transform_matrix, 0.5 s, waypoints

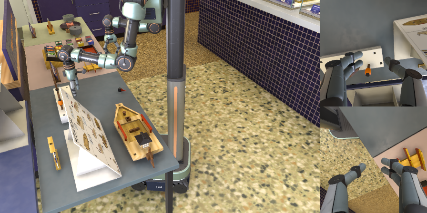R 365 -272 169, 0 1 -100, 100 2 0, 35, tips 0 -27 145, 12 25 146, -12 25 146. L 453 249 179, 0 -1 -100, -28 96 -1, 50, tips 0 34 145, 12 -33 146, -12 -33 147. Base. Camera -180 1507 1024, 9 -80 -59, -99 -10 -2
right matrix: -0.020 1.000 -0.005 0.365 1.000 0.021 0.005 -0.272 0.005 -0.005 -1.000 0.169; gripper: 0.035; thumb: 0.000 -0.027 0.145; index: 0.012 0.025 0.146; middle: -0.012 0.025 0.146
left matrix: -0.960 -0.279 0.004 0.453 -0.279 0.960 -0.010 0.249 -0.001 -0.010 -1.000 0.179; gripper: 0.050; thumb: 0.000 0.034 0.145; index: 0.012 -0.033 0.146; middle: -0.012 -0.033 0.147
base: 0.000 0.000 0.000

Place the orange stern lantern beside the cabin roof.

right matrix: -0.021 1.000 -0.006 0.365 1.000 0.021 0.004 -0.271 0.004 -0.006 -1.000 0.169
left matrix: -0.846 -0.533 0.015 0.557 -0.534 0.846 -0.010 0.260 -0.007 -0.016 -1.000 0.160; middle: -0.012 -0.032 0.146
